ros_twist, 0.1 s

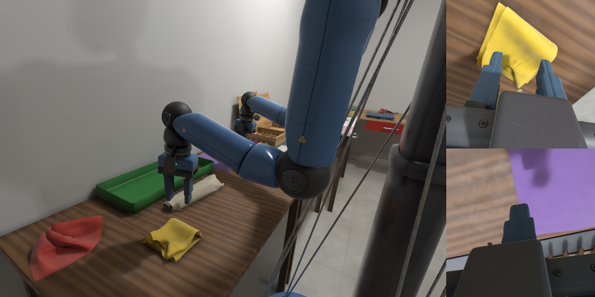R 504 -361 107, 8 0 -100, 100 1 8, 0. L 398 206 119, 0 0 -100, -94 -34 0, 42. Base. Camera -2 626 456, 50 -80 -32, -84 -54 4

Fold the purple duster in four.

right_twist: {linear: {x: 0.002, y: -0.001, z: -0.032}, angular: {x: 0.00, y: 0.09, z: 0.00}}
right_gripper: {position: 0.000}
left_twist: {linear: {x: 0.000, y: 0.000, z: 0.000}, angular: {x: 0.00, y: 0.00, z: 0.00}}
left_gripper: {position: 0.042}
cmd_vel: {linear: {x: 0.000, y: 0.000}, angular: {z: 0.00}}
